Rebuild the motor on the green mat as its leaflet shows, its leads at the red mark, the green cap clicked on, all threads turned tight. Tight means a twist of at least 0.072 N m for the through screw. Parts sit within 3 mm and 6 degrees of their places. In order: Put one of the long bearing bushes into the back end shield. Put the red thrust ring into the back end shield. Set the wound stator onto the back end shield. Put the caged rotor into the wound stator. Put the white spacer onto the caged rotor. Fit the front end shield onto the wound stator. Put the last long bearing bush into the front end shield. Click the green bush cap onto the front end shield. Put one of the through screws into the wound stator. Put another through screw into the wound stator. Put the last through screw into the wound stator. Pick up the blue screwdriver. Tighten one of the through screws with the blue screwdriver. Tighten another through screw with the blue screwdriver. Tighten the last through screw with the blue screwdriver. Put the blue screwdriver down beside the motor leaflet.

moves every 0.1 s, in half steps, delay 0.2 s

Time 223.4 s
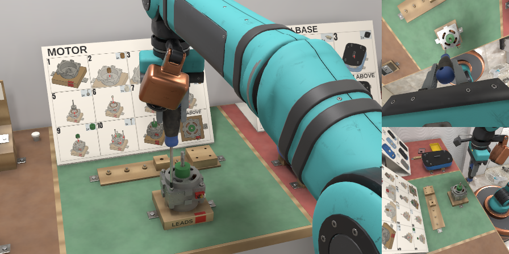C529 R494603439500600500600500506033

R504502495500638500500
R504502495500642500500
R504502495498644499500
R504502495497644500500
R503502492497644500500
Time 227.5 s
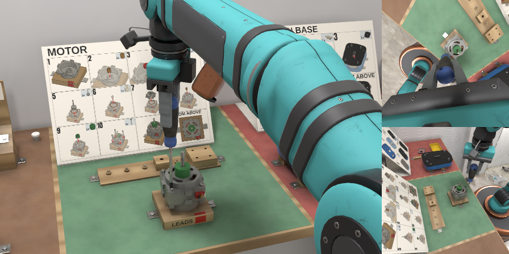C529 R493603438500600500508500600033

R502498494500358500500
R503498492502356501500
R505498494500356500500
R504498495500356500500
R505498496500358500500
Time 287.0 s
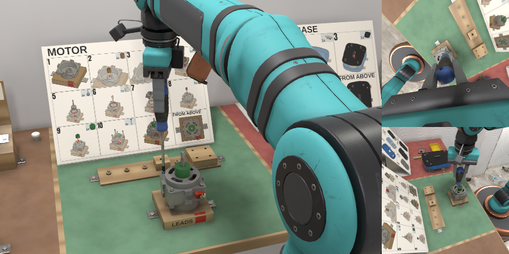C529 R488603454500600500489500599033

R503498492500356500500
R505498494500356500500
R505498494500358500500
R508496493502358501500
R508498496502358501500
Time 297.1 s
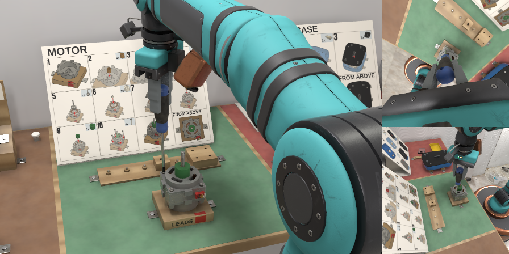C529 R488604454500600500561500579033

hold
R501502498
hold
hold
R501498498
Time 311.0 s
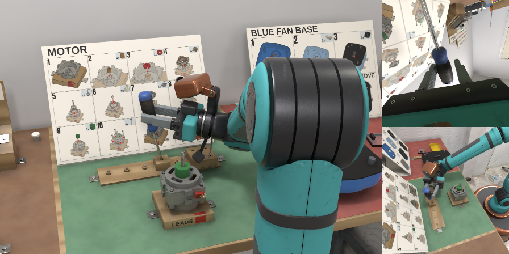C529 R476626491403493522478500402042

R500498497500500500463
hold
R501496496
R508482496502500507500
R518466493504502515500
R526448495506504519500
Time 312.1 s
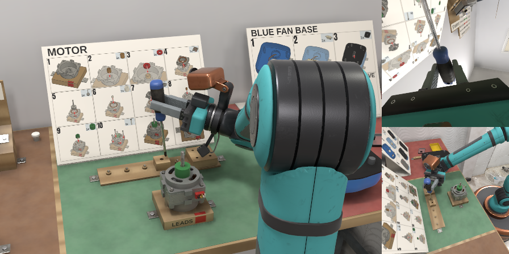C529 R485616492407484532467500406032

R613500556485568477500
R615504563481568476500
R611512569476566472500
R603518573470562470500
R583532576460552466500
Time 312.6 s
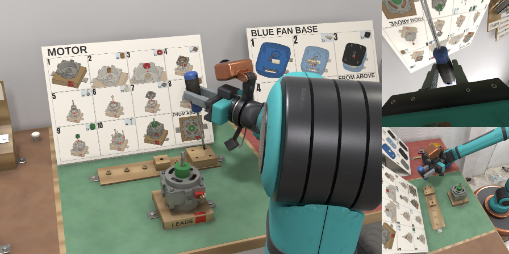C529 R508617504429503571429499429032

R563544576453542466500
R545550570452532467500
R534554562453526470500
R529556556455520474500
R526558549453518476500
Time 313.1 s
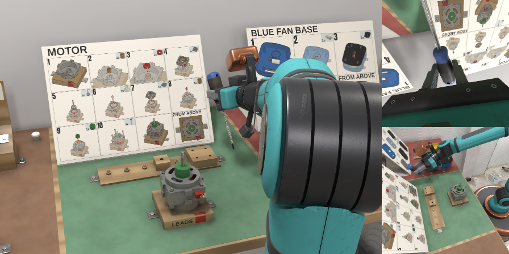C529 R521626519456540580412499452032

R527564547452516477500
R530572544449516475500
R534584542445516474500
R537594537440516473500
R539602531439516475500
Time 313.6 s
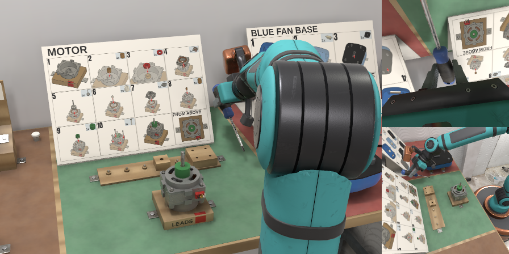C529 R526640529473571565407499462032

R535596520444514479500
R525582511457510484500
R513560502471506489500
R504540498485502494500
R500524497492500497500
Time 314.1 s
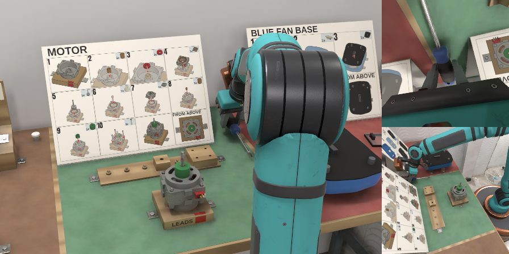C529 R533659534489592537405500470032

R500512497
hold
hold
hold
hold
hold
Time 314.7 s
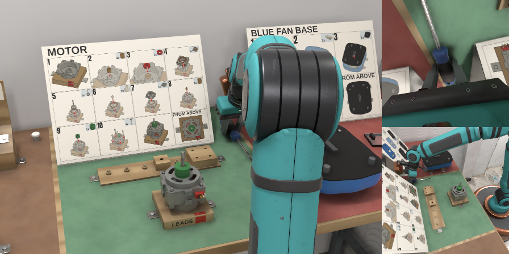C529 R533663534490594534405500470032

hold
hold
R500496500500500500516
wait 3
R500492497
R500474497
R501452496500502500500
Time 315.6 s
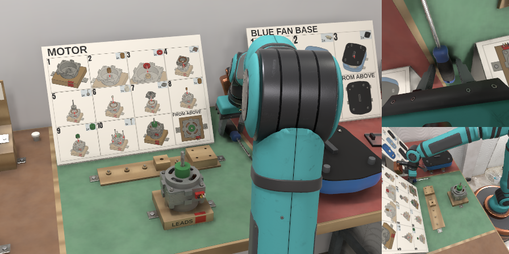C529 R533662534490594534405500470048

R500430493500508500500
R501416486502514501521
R500402466502524501500
R502390447503530500500
R503382432503534500500
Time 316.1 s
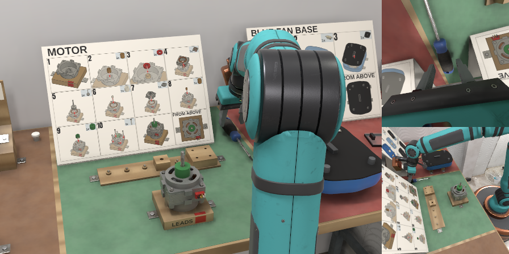C529 R533652533491594534403500475068

R502388430503534500500
R502408440503528500500
R502432454503522500500
R500460473
hold
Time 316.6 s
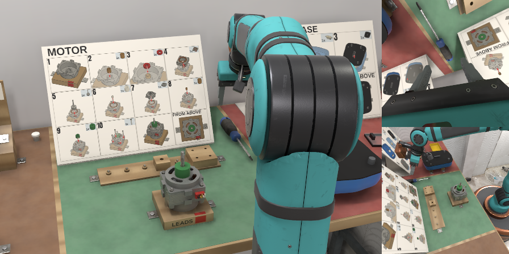C529 R534631521499593537400500497069

hold
hold
hold
hold
hold
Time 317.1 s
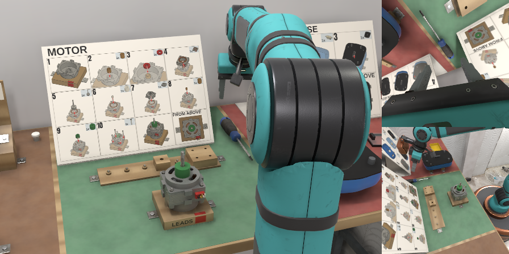C529 R534627519501593538400500501069

hold
hold
hold
hold
hold
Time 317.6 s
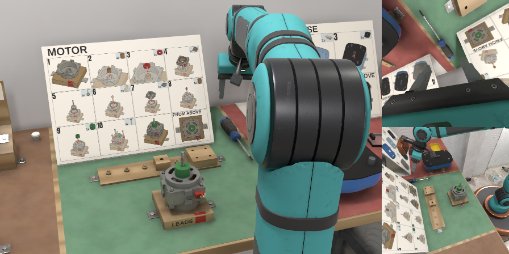C529 R534627519500593538400500501069

done
